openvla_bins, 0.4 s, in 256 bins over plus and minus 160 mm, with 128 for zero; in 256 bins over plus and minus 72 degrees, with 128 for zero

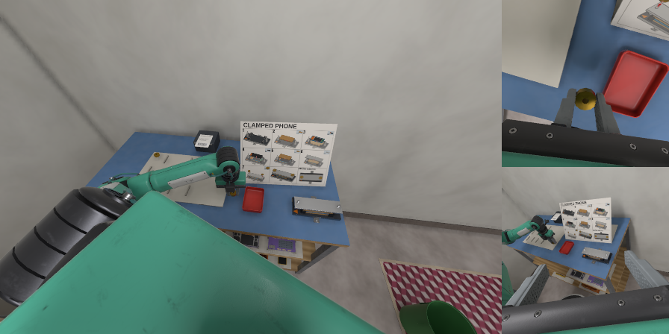R 514 116 145, -46 -30 84, 89 -21 41, 110. L -75 109 709, 0 63 78, 100 -1 1, 27. Base. Head 30 50. Camera 1560, 0 -64 -77

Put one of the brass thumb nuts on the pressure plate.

128 128 128 128 128 128 255 213 132 119 128 109 105 29 128 128 128 128 128
